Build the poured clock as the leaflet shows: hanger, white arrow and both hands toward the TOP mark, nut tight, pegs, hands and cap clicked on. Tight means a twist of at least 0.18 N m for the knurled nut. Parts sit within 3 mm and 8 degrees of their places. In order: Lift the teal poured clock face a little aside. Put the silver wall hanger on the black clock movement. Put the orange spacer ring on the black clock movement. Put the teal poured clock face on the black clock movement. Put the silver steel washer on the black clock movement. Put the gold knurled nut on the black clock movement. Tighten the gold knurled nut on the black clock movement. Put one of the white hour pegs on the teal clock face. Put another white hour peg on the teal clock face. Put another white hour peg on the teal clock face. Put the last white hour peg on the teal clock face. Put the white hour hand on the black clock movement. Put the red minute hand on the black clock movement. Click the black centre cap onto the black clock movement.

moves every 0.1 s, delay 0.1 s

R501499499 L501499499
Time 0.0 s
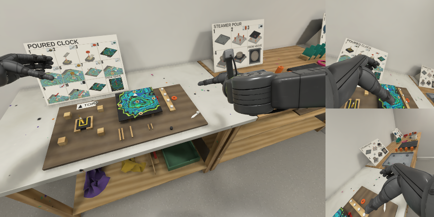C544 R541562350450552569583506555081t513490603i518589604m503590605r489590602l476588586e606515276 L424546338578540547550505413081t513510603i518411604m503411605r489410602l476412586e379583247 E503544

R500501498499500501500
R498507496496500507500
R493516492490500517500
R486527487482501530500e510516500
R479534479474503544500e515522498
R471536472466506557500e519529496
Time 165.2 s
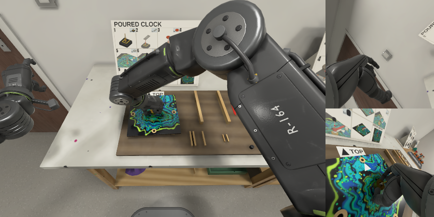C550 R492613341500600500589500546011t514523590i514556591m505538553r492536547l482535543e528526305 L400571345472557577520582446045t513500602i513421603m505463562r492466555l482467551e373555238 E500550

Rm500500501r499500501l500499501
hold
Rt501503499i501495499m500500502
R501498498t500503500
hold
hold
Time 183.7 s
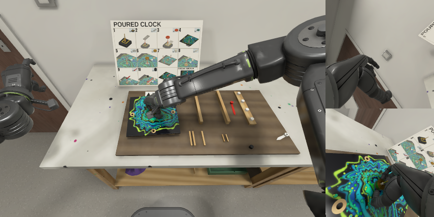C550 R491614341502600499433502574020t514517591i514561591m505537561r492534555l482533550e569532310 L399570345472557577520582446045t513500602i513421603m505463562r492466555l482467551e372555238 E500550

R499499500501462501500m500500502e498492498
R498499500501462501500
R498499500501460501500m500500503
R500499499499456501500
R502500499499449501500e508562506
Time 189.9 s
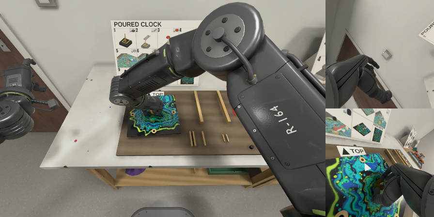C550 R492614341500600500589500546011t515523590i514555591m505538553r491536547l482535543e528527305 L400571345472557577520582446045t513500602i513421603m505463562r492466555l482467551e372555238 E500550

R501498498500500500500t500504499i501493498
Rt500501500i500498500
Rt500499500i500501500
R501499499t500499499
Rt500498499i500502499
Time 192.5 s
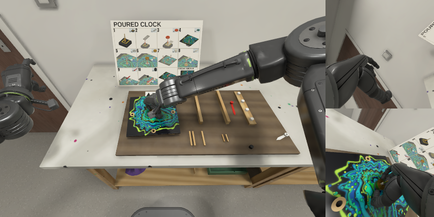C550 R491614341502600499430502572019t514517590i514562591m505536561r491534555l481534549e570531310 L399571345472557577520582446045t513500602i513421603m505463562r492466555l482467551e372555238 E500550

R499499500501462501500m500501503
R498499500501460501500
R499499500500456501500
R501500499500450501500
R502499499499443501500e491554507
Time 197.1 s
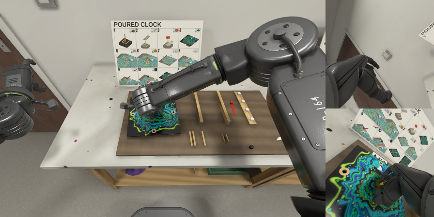C550 R492614341500600499529501596011t513523590i514555591m505537553r492535548l482535543e554534312 L399571345472557577520582446045t513500602i513421603m505463562r492466555l482467551e372555238 E500550

R501498497501568498500e428482479
R500497498501556499500e438487479
R499497498502535500500
R500497498501516500500
hold
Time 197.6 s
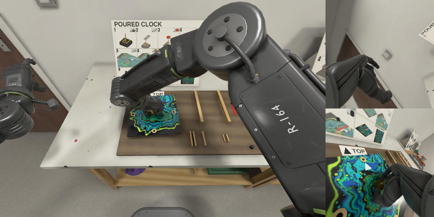C550 R492614341501600500588499548011t514523590i514555591m505537553r492535548l482535543e530527305 L400571345472557577520582446045t513500602i513421603m505463562r492466555l482467551e373555238 E500550

Rt501503498i501495498r500501499
Rt501501499i501497499
R500499499i500498499r499500500
Rt500500499i500499500r500499500
Rt499500500i500499500
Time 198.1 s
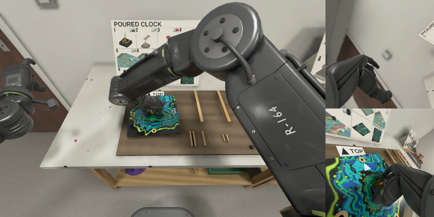C550 R492614341501600500589499546012t514523590i514556592m505537553r491536547l482535543e528527305 L400570345472557577520582446045t513500602i513421603m505463562r492466555l482467551e373555238 E500550

Rt499499500i500501500
Rt500498500
Rt500497500i500502499
Rt499495500i499503499
Rt499497500i499504499
Rt500498500m500500502r500500501l500500501
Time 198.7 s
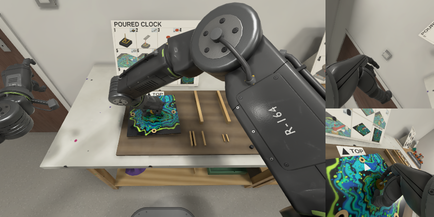C550 R492613341501600500589499546018t513518591i514560591m505537553r492535547l482535543e528527305 L400570345472557577520582446045t513500602i513421603m505463562r492466555l482467551e373555238 E500550

Ri500501500m500500505r500499505l500499503
hold
Rm500500505r500499503l501498504
R502499499500497500500m500500504r500500502l500500503
R502500499500479500500m500499504r500500502e516500506
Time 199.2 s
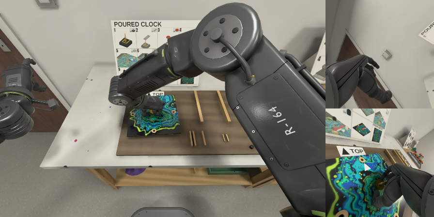C550 R492613341501600500589499546020t513517591i514562591m505537559r492534552l482533547e528527305 L400570345472557577520582446045t513500602i513421603m505463562r492466555l482467551e373555238 E500550

R501500499500459500500l500500501e538505514
R501500498499444500500r500500502l500500501e557513519
R500499499500437501500r500500502l501499502
R500499499500434501500e559504509
R499499498500433501500e563511507
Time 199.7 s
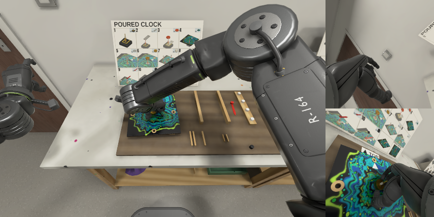C550 R492614341501600500544500590019t513517591i514562591m505536562r492534555l482533549e542529310 L400571345472557577520582446045t513500602i513421603m505463562r492466555l482467551e372555238 E500550

R499499497500433501500e568520505
R500499498500433501500
R501499499500433501500
R501500499500435500500e533495493
R500499498500443501500m500501501
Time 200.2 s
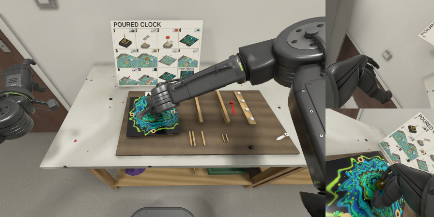C550 R491614341501600499453501588019t513517591i514562591m505536561r492534555l482533550e566533311 L399571345472557577520582446045t513500602i513421603m505463562r492466555l482467551e372555238 E500550

R500499498500453501500m500501502
R499499499500461501500
R498499500501465501500m500500503
R497499500501463501500
R498499500501460501500m499501504
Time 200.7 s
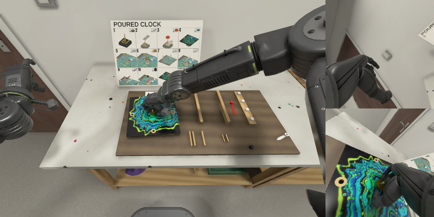C550 R492614341501600500409501542019t513517591i514562591m505536561r492534555l482533550e569527309 L399571345472557577520582446045t513500602i513421603m505463562r492466555l482467551e372555237 E500550

R501500499499455501500
R502500499499448501500e503560506
R502500498499441501500m500500499
R500499498499435501500
R500499498499438501500m501499498e453526509
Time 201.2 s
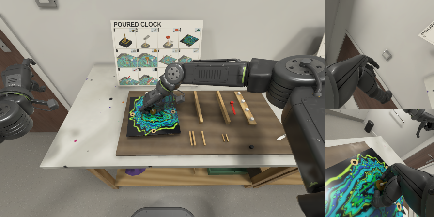C550 R491614341502600501403502474020t513517591i514562591m505537564r492534555l482533550e574550311 L399570345472557577520582446045t513500602i513421603m505463562r492466555l482467551e372555238 E500550

R500499498499456501500
R500499497499476501500
hold
hold
hold
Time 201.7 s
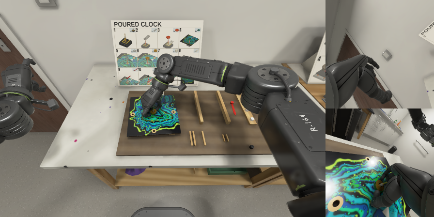C550 R491614341500600500427500432019t513517591i514562591m505536562r492534555l482533550e563556313 L399571345472557577520582446045t513500602i513421603m505463562r492466555l482467551e372555238 E500550

Rt501501500
Rt501505500i500495500
hold
R502500500t500501500
Rt500499499i501495500
R501499499i501495500
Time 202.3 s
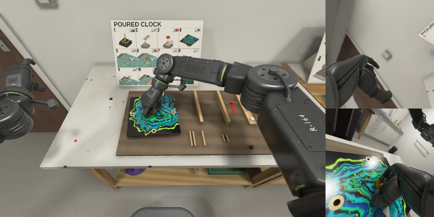C550 R491614341500600500427500432015t514519591i514557591m505536562r492534555l482533550e562556313 L399571345472557577520582446045t513500602i513421603m505463562r492466555l482467551e372555237 E500550

Rt500501499i500498499
Rt500505499i500497498m500500498r500500498l500500498
Rt501508498i501495497m500500497
Ri501494497r500500497
Rt500507498i501492497m500500497l501500498
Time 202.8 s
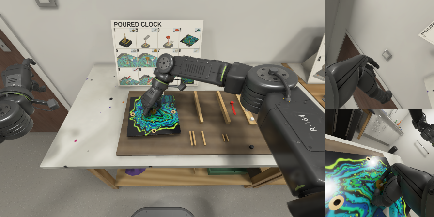C550 R491614341500600500427500432013t514520590i514556591m505536561r492534554l482533549e563556313 L399571345472557577520582446045t513500602i513421603m505463562r492466555l482467551e372555238 E500550

Rm500500497r500500498
Rr500500498l501500498
R501500499501513500500m500500497r500500498l500500498
R501500499501533500500
R501500499501551500500t501507497i502491496m500500497r500500498l500500498e539482494
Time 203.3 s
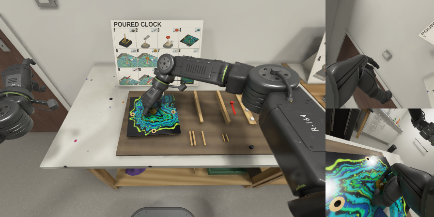C550 R491614341501600500422501437012t514521590i514556591m506536556r492534551l483533546e563556313 L399571345472557577520582446045t513500602i513421603m505463562r492466555l482467551e372555237 E500550

R501499499500561501500r500500498
R501499499500562502500m500501498l500501498
R501499498500557502500r499501498e509446493
R500498498501551502500e481427493
R501498498501543502500e461420490
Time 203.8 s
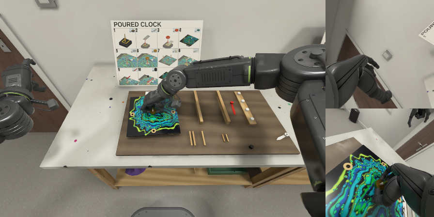C550 R491614342502600501401502514011t514522590i515555591m505537553r492534548l482534543e575544311 L399570345472557577520582446045t513500602i513421603m505463562r492466555l482467551e372555238 E500550

R502498497500535502500e459437490
R502498497499529501500
R501499497499526501500
R501499498500526501500
R502499499501534500500e509523506
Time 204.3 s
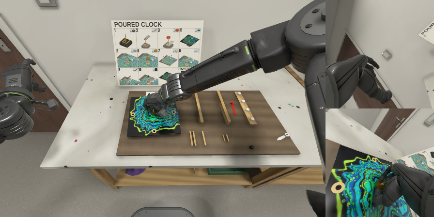C550 R492614341501600499418501557011t513523590i515555591m505537553r491535547l482534543e567524308 L399571345472557577520582446045t513500602i513421603m505463562r492466555l482467551e373555238 E500550

R501499499502547500500e498521507
R501498499502558500500e487524509
R501498499502564500500i501492498r500501499l500501500
R501498499502566500500
R501498498502567500500e446502504
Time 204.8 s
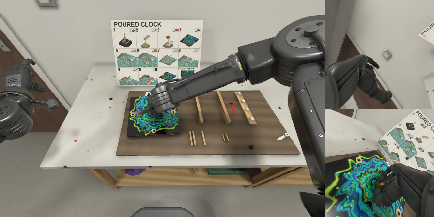C550 R492614341500600499475501597011t514523590i515556591m505537553r491535547l482534543e566532311 L399571345472557577520582446045t513500602i513421603m505463562r492466555l482467551e372555237 E500550

R501499498502568499500i500491496r500501500e436491498
R501498498501568499500e431486493
R501498497501568498500e429484486
R501498497501567498500i501492498e427483479
R500498497501554499500e440488480
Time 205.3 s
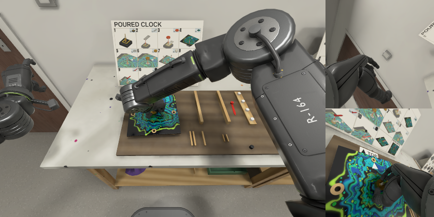C550 R492614341500600500565500576011t514523590i514555591m505537553r491536547l482535543e543531310 L400571345472557577520582446045t513500602i513421603m505463562r492466555l482467551e373555238 E500550

R499497498501533500500
R500497498501515500500i501491497
hold
R501498498
Rt500502499i501494498m500501499
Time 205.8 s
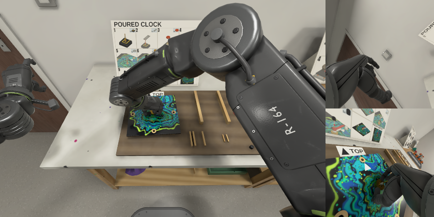C550 R492614341501600501589499546011t514523590i514555592m505537553r491536547l482535543e528527305 L400571345472557577520582446045t513500602i513421603m505463562r492466555l482467551e373555238 E500550

Rt500501499i501496498m500501500
Ri501497499m500500501
Rt500501500i500499500m500499501
Rt500500499i499500500m500499500
Rt500499500i500501500
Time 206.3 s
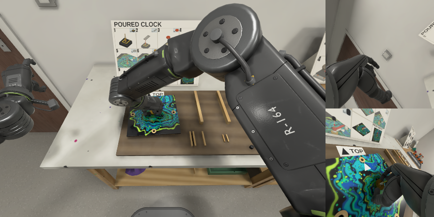C550 R492614341501600501589499546012t515522591i514557593m505537554r491536547l482535543e528527305 L400571345472557577520582446045t513500602i513421603m505463562r492466555l482467551e373555238 E500550

Rt500498499i500501499
Rt500497500i500502499
Rt499495500i499505499m500500502r500500501l500500501
Rt499497500m500500505r500498503
Ri499503500r500498505l500498504
Rm500500505r500499503l500499503
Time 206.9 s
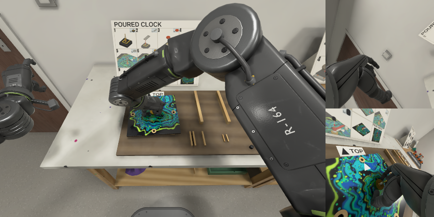C550 R492614341501600501589499546020t514517590i514562592m505537556r492535549l481535544e528527305 L400571345472557577520582446045t513500602i513421603m505463562r492466555l482467551e373555238 E500550

Ri500499500m500500505r500500502l501499505
Rr500500502
R501500499500495500500l501499502
R501500499499477500500r500500502l500500501e519501507
R501500499499457500500r500500502l500500501e541507515
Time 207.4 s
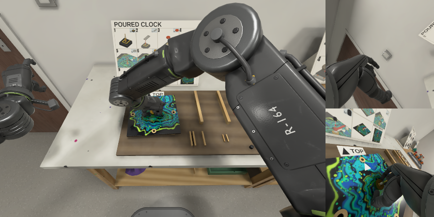C550 R492614341501600501587499549019t514517590i514561592m505537562r492534553l482533549e528527305 L400571345472557577520582446045t513500602i513421603m505463562r492466555l482467551e373555238 E500550

R501500499499443500500l500500501e559514519
R500499499500436501500
R500498499500434501500r500500501e559505509
R499498498500433501500e564511506
R500499497500433501500e568519504
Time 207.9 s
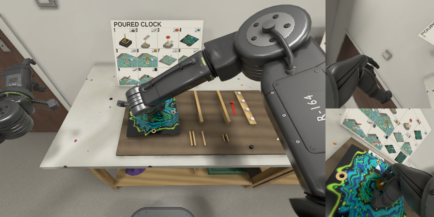C550 R492614341501600500524500597019t514517590i514561592m505537562r492534555l482533550e547529310 L400571345472557577520582446045t513500602i513421603m505463562r492466555l482467551e372555238 E500550

R501499498500433501500
R501499499500433501500
R500500499500436501500e530493493
R500499498500445501500m499499501
R500499498500455501500
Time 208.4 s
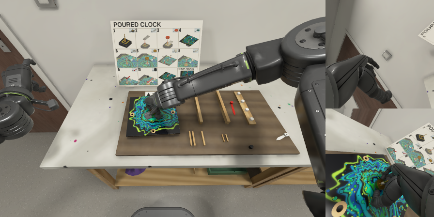C550 R491614341502600499436502577019t514517590i514561592m505537561r492534555l482533550e569533310 L399571345472557577520582446045t513500602i513421603m505463562r492466555l482467551e372555238 E500550

R499499499500462501500m500500502e491482496
R498499500501465501500m500500503
R498499500501464501500
R498499499501460501500
R501500498500455501500
